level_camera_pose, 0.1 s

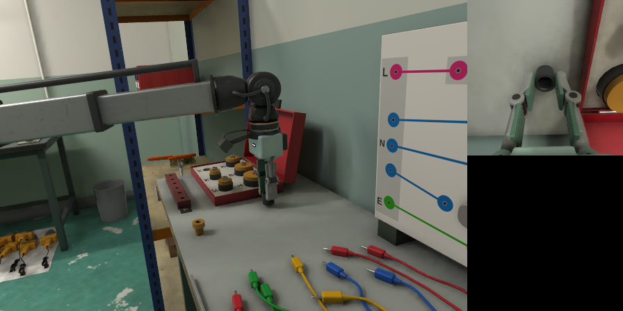R 56 271 679, 0 100 0, -33 0 95, 26. Camera 310, -2 26 97, 100 8 0
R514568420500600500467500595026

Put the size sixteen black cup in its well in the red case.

R510559426500600500467500595000
